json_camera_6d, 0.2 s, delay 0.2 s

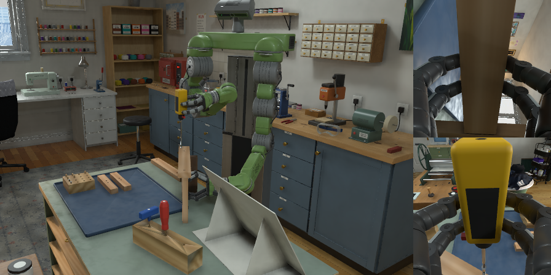R -111 -134 1632, -84 30 -45, -52 -26 81, 34, tips 18 -24 145, 18 26 146, -18 26 145, -18 -24 145. L -89 210 1609, -100 3 -9, -1 -96 -29, 42, tips 17 30 144, 18 -28 144, -18 -29 144, -18 30 145. Base. Camera 747, 2 -96 -28
{"right": {"position": [-0.111, -0.134, 1.632], "rotation": [-0.125, -0.919, -0.374, -0.523, -0.260, 0.812], "gripper": 0.034, "thumb": [0.018, -0.024, 0.145], "index": [0.018, 0.026, 0.146], "middle": [-0.018, 0.026, 0.145], "ring": [-0.018, -0.024, 0.145]}, "left": {"position": [-0.089, 0.210, 1.609], "rotation": [0.094, 0.287, -0.953, -0.008, -0.957, -0.289], "gripper": 0.042, "thumb": [0.017, 0.030, 0.144], "index": [0.018, -0.028, 0.144], "middle": [-0.018, -0.029, 0.144], "ring": [-0.018, 0.030, 0.145]}, "base": [0.000, 0.000, 0.000]}

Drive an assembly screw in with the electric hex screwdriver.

{"right": {"position": [-0.095, -0.133, 1.631], "rotation": [-0.125, -0.917, -0.378, -0.541, -0.256, 0.801], "gripper": 0.019, "thumb": [0.018, 0.021, 0.118], "index": [0.018, -0.035, 0.095], "middle": [-0.018, -0.033, 0.094], "ring": [-0.018, 0.034, 0.099]}, "left": {"position": [-0.089, 0.211, 1.610], "rotation": [0.094, 0.290, -0.952, -0.012, -0.956, -0.292], "gripper": 0.028, "thumb": [0.018, -0.018, 0.119], "index": [0.021, 0.032, 0.099], "middle": [-0.015, 0.032, 0.099], "ring": [-0.015, -0.031, 0.100]}, "base": [0.000, 0.000, 0.000]}
